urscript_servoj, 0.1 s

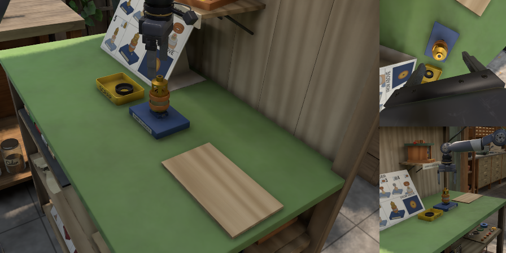R joints -4 52 43 0 85 66, 661 44 1041, 0 0 -100, -88 -47 0, 94. Torso joints 523. Base. Camera 63 -524 1436, 65 49 -58, 64 -77 7
servoj([-0.0716, 0.9078, 0.7552, 0.0000, 1.4765, 1.1535])
rq_move(37)
set_torso([0.523])
set_base([0.000, 0.000, 0.0000])

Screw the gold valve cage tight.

servoj([-0.0689, 0.7589, 0.9218, 0.0080, 1.4623, 1.1499])
rq_move(23)
